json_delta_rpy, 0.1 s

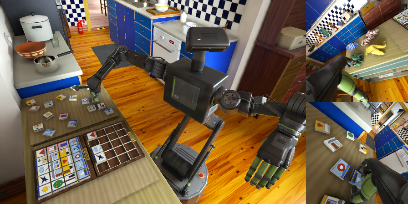R 318 -562 15, -1 1 -100, -42 -91 0, 32, tips 15 14 109, 16 80 110, 6 43 74, -10 40 66, -21 39 59. L 325 430 311, 0 0 -100, -100 0 0, 96, tips 15 12 123, 21 -106 124, 4 -106 125, -13 -107 122, -28 -104 102. Base. Camera 797 399 813, -59 -52 -62, -68 73 4

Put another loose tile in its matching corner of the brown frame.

{"right": {"position": {"x": 0.3, "y": -0.1, "z": -0.8}, "grip": 0.34}}
